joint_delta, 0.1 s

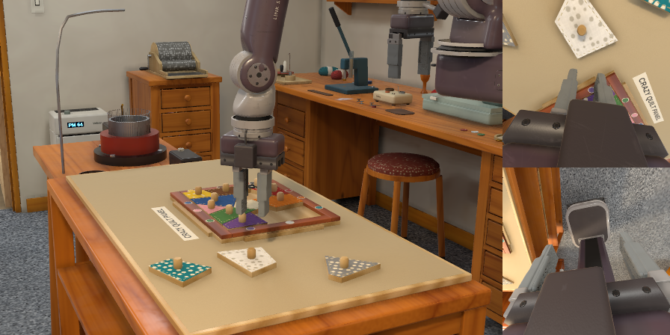R joints -29 19 15 117 0 29 29, 349 -26 1103, 0 0 -100, 0 -100 0, 94. L joints 63 52 17 100 3 12 56, 234 521 929, 1 -1 -100, 85 52 0, 28. Torso joints 863. Base. Camera -590 1209 1281, 74 -62 -26, -64 -77 0

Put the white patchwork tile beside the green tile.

R500501500499499500501500 L555526493467475513468500 B500500500
